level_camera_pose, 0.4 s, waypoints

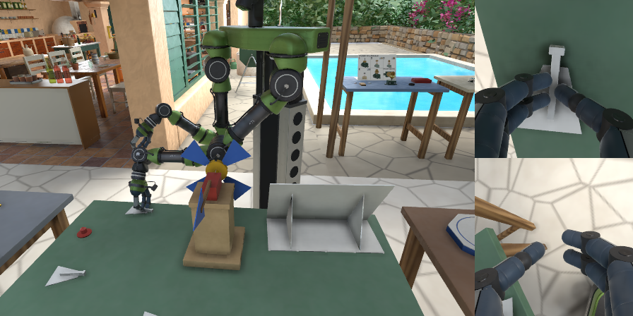R -512 600 1367, -49 86 14, 51 16 84, 18, tips 0 -18 146, 12 17 146, -12 17 146. L -437 776 1097, 1 100 4, -25 4 -97, 2, tips 0 9 144, 12 -10 146, -12 -10 146. Base. Camera 797, -1 44 90, 100 2 0
R372650592451586514551516584018t500500500i500500500m500500500 L391694524501600504475504403002t500500500i500500500m500500500 B500500500

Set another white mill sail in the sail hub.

Rt500501499m500499500 L396676523499600490473490404000t500483491i500515494m500515493
